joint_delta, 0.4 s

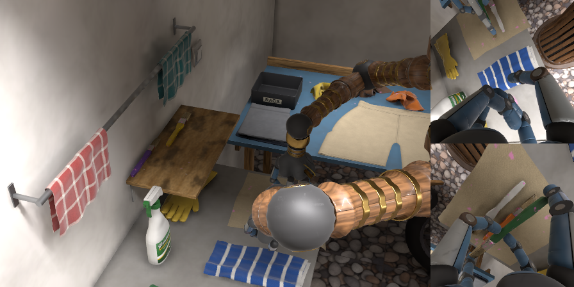R joints 60 63 -110 127 57 -91 71, 485 -186 977, 1 0 -100, 100 0 1, 14, tips 0 -17 162, 119 0 175, 0 17 163, -119 0 175. L joints 56 109 -125 138 67 -25 106, 487 140 1099, 14 -45 -88, -95 -30 0, 38, tips 0 30 175, -27 0 110, 0 -27 179, 12 0 139. Torso joints 506. Base. Camera 279 1205 2206, 27 -76 -59, -95 -32 -1

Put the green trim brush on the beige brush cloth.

R510484467487468519495486t500504497i498500501m500494496r503500501 L500500500500500500500501t500500500i501500504m500500500r506500489 B500500500
